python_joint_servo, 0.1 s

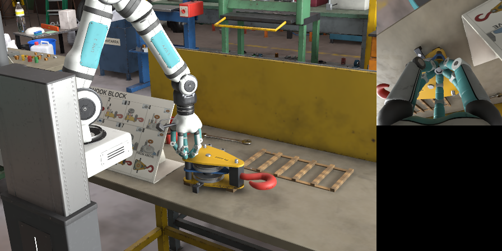R joints 26 14 137 0 30 -37, 381 -155 115, 0 0 -100, 98 20 0, 14, tips 0 -16 146, 14 -5 145, 9 12 145, -8 13 145, -16 -3 145. Torso joints 697. Base. Camera -907 -1144 833, 74 57 -35, 59 -80 -4
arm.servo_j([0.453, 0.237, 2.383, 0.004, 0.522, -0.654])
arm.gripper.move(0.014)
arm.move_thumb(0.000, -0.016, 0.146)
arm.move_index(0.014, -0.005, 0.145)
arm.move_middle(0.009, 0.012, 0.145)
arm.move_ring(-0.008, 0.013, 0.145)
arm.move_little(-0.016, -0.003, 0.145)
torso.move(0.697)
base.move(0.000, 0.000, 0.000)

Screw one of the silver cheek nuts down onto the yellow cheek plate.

arm.servo_j([0.454, 0.234, 2.383, 0.004, 0.525, -0.192])
arm.gripper.move(0.000)
arm.move_thumb(0.000, -0.005, 0.139)
arm.move_index(0.001, 0.001, 0.136)
arm.move_middle(0.000, 0.001, 0.137)
arm.move_ring(-0.002, -0.001, 0.136)
arm.move_little(0.000, -0.004, 0.136)
